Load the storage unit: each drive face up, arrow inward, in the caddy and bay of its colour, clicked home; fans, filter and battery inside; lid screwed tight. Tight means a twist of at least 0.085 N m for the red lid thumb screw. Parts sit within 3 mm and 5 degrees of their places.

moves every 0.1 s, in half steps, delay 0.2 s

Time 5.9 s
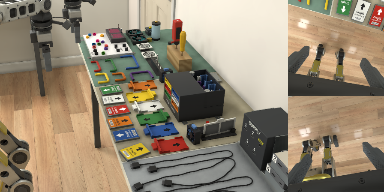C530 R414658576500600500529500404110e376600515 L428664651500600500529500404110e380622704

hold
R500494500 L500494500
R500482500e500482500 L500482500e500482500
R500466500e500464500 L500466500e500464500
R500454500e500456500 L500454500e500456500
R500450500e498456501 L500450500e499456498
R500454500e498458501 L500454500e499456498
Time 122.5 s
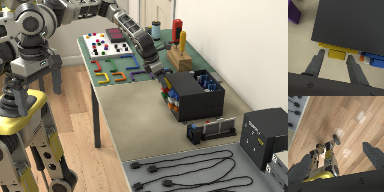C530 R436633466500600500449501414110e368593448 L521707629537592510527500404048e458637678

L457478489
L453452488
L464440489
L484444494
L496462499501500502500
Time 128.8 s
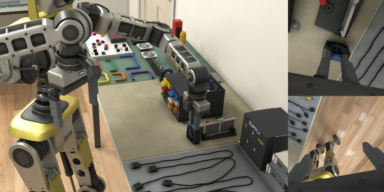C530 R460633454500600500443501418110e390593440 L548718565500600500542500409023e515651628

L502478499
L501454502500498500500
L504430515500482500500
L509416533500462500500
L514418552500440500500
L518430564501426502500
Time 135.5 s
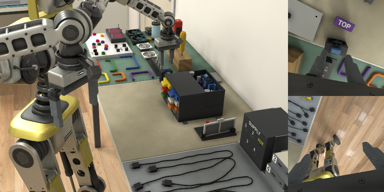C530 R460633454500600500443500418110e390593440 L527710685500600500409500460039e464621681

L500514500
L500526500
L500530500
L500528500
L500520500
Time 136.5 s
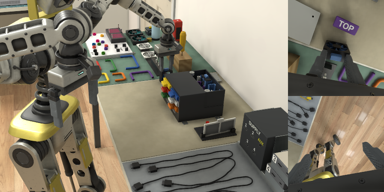C530 R460633454500600500443501418110e390593440 L527718685500600500408500460039e467623681

L500500500500500500500
hold
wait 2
L500480500
L501456498500502500500
L510432485500512500500
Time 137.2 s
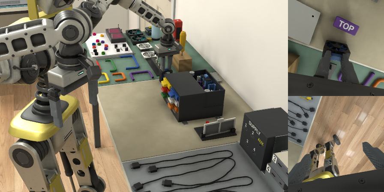C530 R460633454500600500443501418110e390593440 L527718685500600500409500459023e467623681

L523418471500524500500
L536422451500538500500
L547432437500550500500
L551440430500556500500
L553440429500558500500
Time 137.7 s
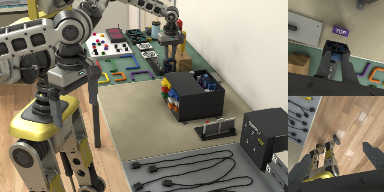C530 R460633454500600500443500418110e390593440 L532700679500600500403500476023e464621681

L552440427500558500500
L552444427500556500500
L556452424500558500500
L557464420500560500500
L560478417500562500500e576522454
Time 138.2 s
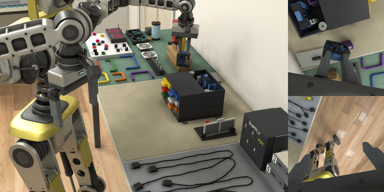C530 R460633454500600500443500418110e390593440 L546684659500600501404500529023e476627677

L562492416500562500500e576518446
L563500414500562500500e573512440
L561506412499562498500e569516435
L562506416499562498500e564512430
L555514422500556500500
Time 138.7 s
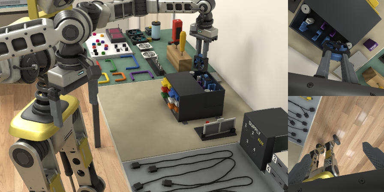C530 R460633454500600500443500418110e390593440 L563679637500600501436499577023e497633664

L537528448500538500500
L516538477499518498500
L503526497
L500508500
L500500500500500500500
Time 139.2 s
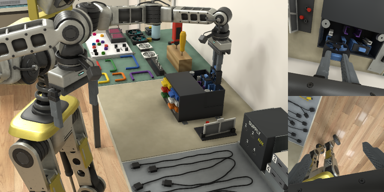C530 R460633454500600500443501418110e390593440 L574684620500600501473499596023e509637650

hold
L500502500
L500514500
L500528500
L500528500502502501500
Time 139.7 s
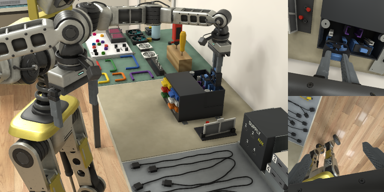C530 R460633454500600500443500418110e390593440 L575686620501600500473500596023e509637650

L500522500
L500524500500500500500
L500532500
L500546500
L500554500
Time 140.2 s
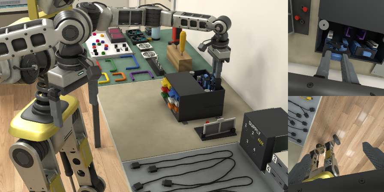C530 R460633454500600500443501418110e390593440 L574693620500600501474499597023e509639649

L500544500
L500528500
L500514500
hold
hold
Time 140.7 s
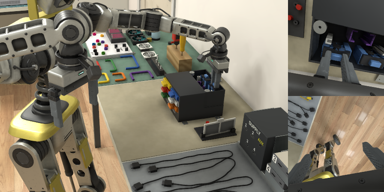C530 R460633454500600500443501418110e390593440 L575704620500600501474499596023e508644648

hold
L500502500500500500510
hold
hold
hold
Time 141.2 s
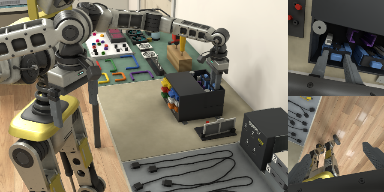C530 R460633454500600500443501418110e390593440 L575704620500600501474499597033e508644648

L499488498
L499468498
L500460477500498500497
L500468442500496500500
L500486411500496500500
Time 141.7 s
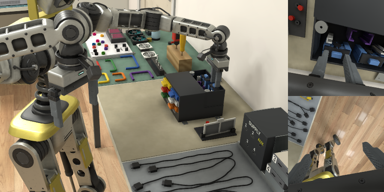C530 R460633454500600500443501418110e390593440 L574700620500600501474499596033e508643648

L498502397500494500500
L499512392500494500495
L500516394500494500500
L500520396498494501497
L499528401498494501500
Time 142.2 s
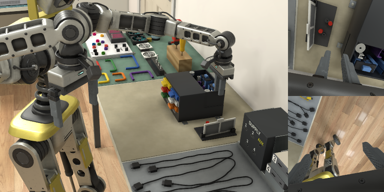C530 R460633454500600500443500418110e390593440 L574699594500600501469499595025e514643637

L499536423
L499544459500498500500
L500538485
hold
hold
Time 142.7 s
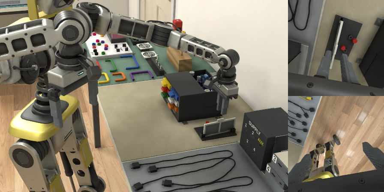C530 R460633454500600500443500418110e390593440 L574708575499600501465499594022e518647620

hold
L500500500
L500502500
L500514500
L500526500
L498532501
